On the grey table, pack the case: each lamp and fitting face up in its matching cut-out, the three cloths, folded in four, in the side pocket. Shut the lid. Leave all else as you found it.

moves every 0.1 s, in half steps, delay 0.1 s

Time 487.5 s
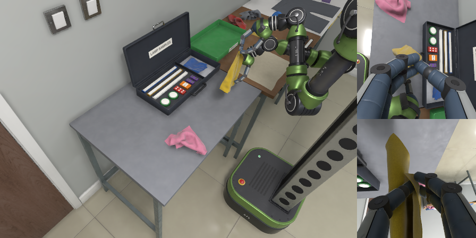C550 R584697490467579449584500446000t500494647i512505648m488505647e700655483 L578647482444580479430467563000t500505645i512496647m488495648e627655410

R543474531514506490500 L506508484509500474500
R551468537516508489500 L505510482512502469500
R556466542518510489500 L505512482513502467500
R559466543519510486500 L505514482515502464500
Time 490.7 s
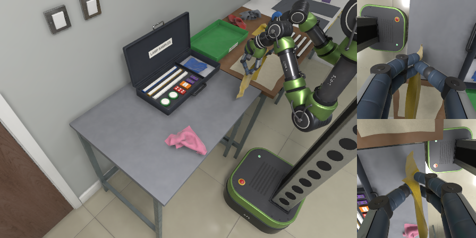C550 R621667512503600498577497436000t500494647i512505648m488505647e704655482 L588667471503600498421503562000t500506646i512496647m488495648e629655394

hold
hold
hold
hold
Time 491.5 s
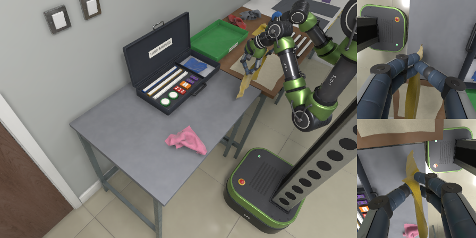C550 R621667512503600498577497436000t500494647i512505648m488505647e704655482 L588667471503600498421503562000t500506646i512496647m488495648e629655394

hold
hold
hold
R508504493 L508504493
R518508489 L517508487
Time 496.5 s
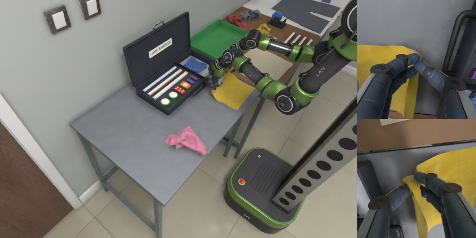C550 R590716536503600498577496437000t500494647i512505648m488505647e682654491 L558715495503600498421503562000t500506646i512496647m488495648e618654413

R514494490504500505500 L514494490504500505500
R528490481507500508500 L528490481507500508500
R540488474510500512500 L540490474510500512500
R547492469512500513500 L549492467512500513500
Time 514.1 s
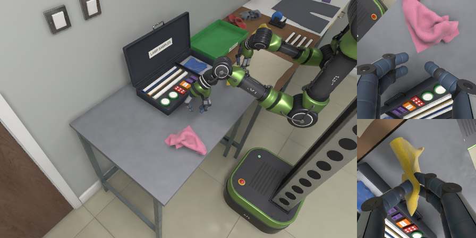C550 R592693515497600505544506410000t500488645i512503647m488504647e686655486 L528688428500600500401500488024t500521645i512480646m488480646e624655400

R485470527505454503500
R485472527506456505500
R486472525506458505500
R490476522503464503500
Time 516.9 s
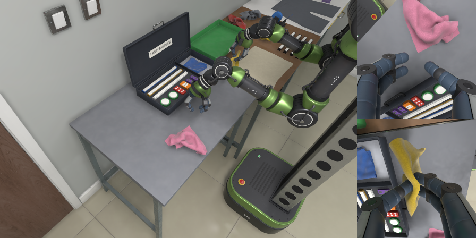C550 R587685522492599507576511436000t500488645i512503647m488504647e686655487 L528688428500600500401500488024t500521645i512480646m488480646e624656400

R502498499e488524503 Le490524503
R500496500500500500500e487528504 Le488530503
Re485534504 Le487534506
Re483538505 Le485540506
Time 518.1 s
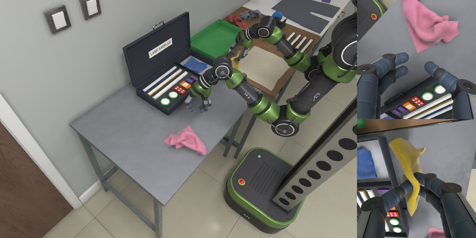C550 R587685522492599507576511436000t500488645i512503647m488504647e678676489 L528688428500600500401500488024t500521645i512480646m488480646e615677403

Re467546508 Le468548511
Re467544508 Le466546512
Re467542508 Le466544512
Re469536507 Le468538511
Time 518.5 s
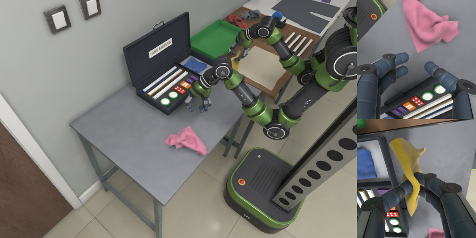C550 R587685522492599507576511435000t500488645i512503647m488504647e672683490 L528688428500600500401500488024t500521645i512480646m488480646e610685405

Re473532506 Le472534510
R504500499e477526507 L504500499e476528509
Re481522506 Le481522508
hold
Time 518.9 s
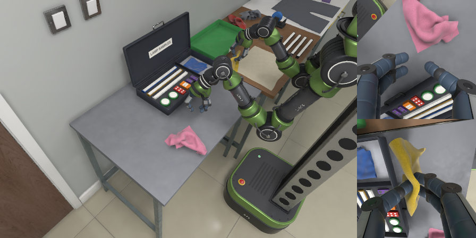C550 R587685522492599507576511435000t500488645i512503647m488504647e668689491 L528688428500600500401500488024t500521645i512480646m488480646e606690407

Re488510503 Le487510504
hold
hold
hold
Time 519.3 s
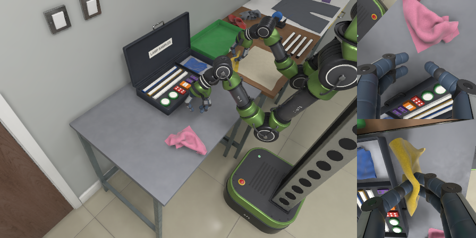C550 R587685522492599506576510435000t500488645i512503647m488504647e667690492 L528688427500600500401500488024t500521645i512480646m488480646e604692407

hold
R495502506
R487504512499500498500
R471506523
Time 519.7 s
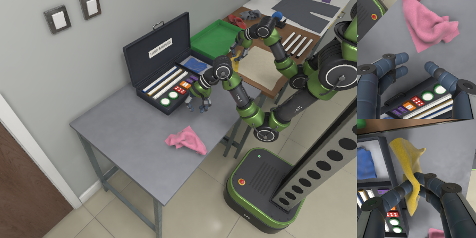C550 R586686523492599506576510435000t500488645i512503647m488504647e666690492 L528688427500600500401500488024t500521645i512480646m488480646e604692407

R459508531497500497500
R449510538
R444512543497500497500
R440512545497500497500
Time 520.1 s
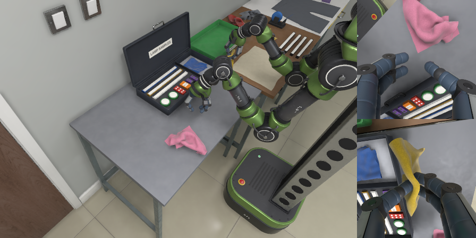C550 R578688529494600505576507435000t500488645i512503647m488504647e660687495 L528688428500600500401500488024t500521645i512480646m488480646e604692407

R442512544497500497500
R444512543496500495500
R448514542496498495500
R451516539494498493500
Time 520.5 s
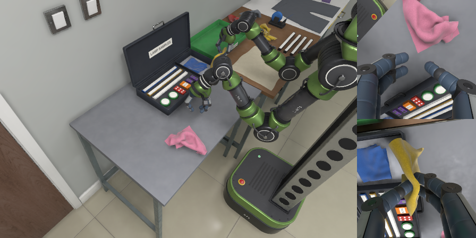C550 R568690537498600502576503435000t500488645i512503647m488504647e651681500 L528688428500600500401500488024t500521645i512480646m488480646e604692407

R455516538494498493500
R458518535491498492500
R463520530494498493500
R473526522494500493500
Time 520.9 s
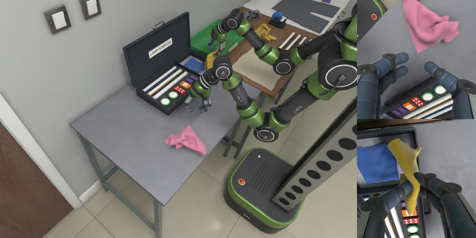C550 R560694543503600498577496436000t500488645i512503647m488504647e644676505 L528688428500600500401500488024t500521645i512480646m488480646e604692407

R483530513494500493500
R492534509494500495500
R497532505497500497500
R501528502497500497500
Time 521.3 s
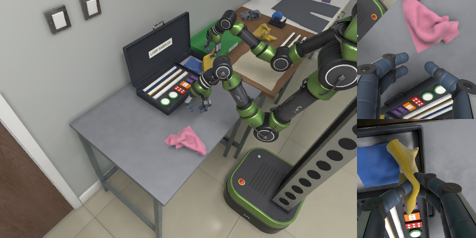C550 R557699545507600494577491437000t500488645i512503647m488504647e642674506 L528688427500600500401500488024t500521645i512480646m488480646e604692407

R502520499
R502510499
hold
hold
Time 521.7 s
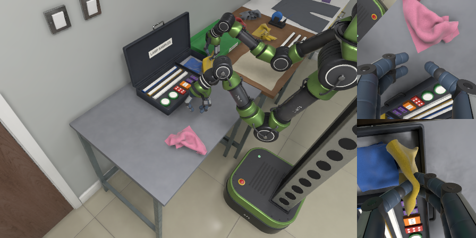C550 R557702545508599493577489437000t500488645i512503647m488504647e642674507 L528688427500600500401500488024t500521645i512480646m488480646e604692407

hold
hold
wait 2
R502496501
hold
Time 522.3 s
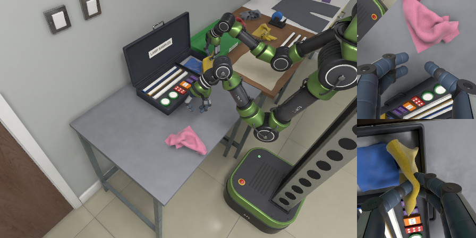C550 R557702545508599493577489437000t500488645i512503647m488504647e642674507 L528688427500600500401500488024t500521645i512480646m488480646e604692407

hold
hold
R504502499
R506508498499500498500
R507514496497500497500
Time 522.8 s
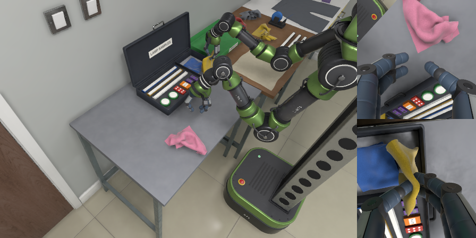C550 R557702545508599493577489437000t500488645i512503647m488504647e642674507 L528688427500600500401500488024t500521645i512480646m488480646e604692407

R509520495496500495500
R509526495494500495500
R507528496494500495500
R504524499
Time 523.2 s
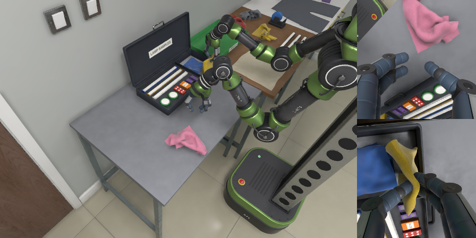C550 R558707544511599491576485437000t500488645i512503647m488504647e642674507 L528688427500600500401500488024t500521645i512480646m488480646e604692407

R497520503497500497500
R490514509500500500500t500512495
R484510515
R480508518503500503500
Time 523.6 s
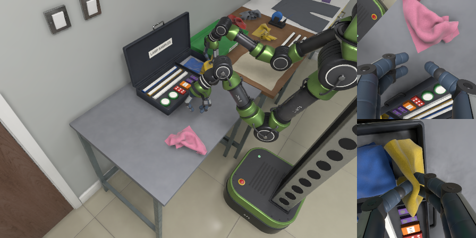C550 R557710545512599490576484437000t500488645i512503647m488504647e641673507 L528688427500600500401500488024t500521645i512480646m488480646e604692407

R478506519504500505500
R478504519504500505500
R478506519504500505500
R478508519504500505500
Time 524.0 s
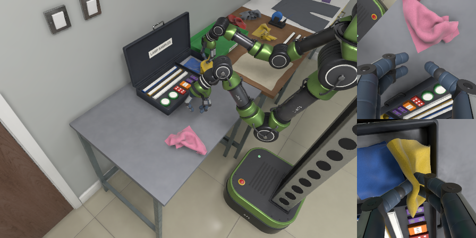C550 R553711549510599492576487437000t500488645i512503647m488504647e639670509 L528688427500600500401500488024t500521645i512480646m488480646e604692407

R478508519504500505500
R478508519504500505500
R478510519504500505500
R478510517504500505500
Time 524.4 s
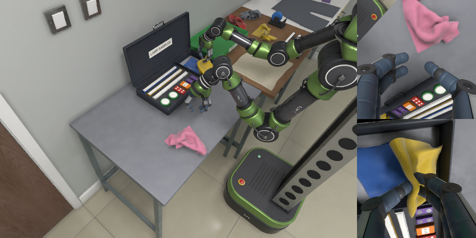C550 R548713552508599493577490437000t500488645i512503647m488504647e636668510 L528688428500600500401500488024t500521645i512480646m488480646e604692407

R478510517504500505500
R480510518504500505500
R480512518506500505500
R480512518
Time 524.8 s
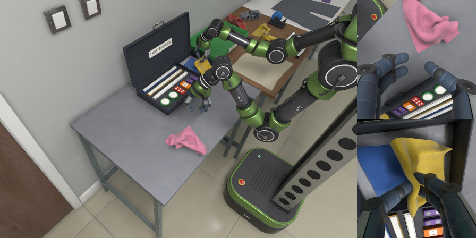C550 R544715555505600496577493436000t500488645i512503647m488504647e634665512 L528688427500600500401500488024t500521645i512480646m488480646e604692407

R482516516503500503500
R482518516503500503500
R484518515
R484520515503500503500
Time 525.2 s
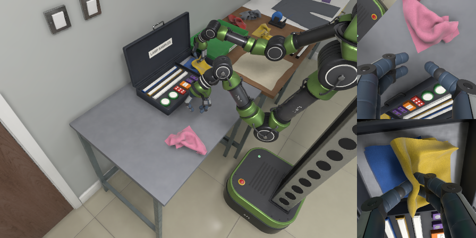C550 R540718558504600497577495436000t500488645i512503647m488504647e631662513 L528688427500600500401500488024t500521645i512480646m488480646e604692407

R484520515
R486520515501500504500
R485520513501500504500
R487520512
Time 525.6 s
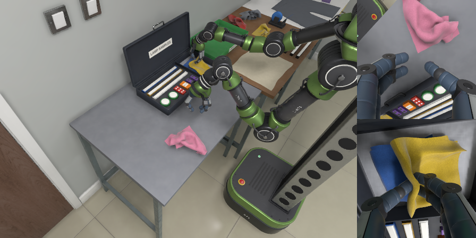C550 R537722561502600498577497436000t500488645i512503647m488504647e628657515 L528688427500600500401500488024t500521645i512480646m488480646e604692407

R489520512
R490518509
R494518508
R497514505
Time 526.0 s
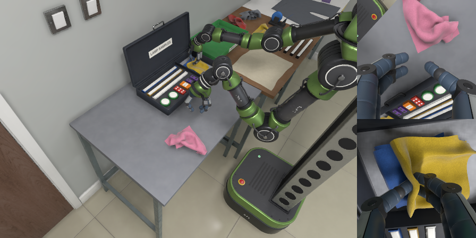C550 R535726563502600498577497436000t500488645i512503647m488504647e624651517 L528688428500600500401500488024t500521645i512480646m488480646e604692407

R499508502
hold
R502500499
hold
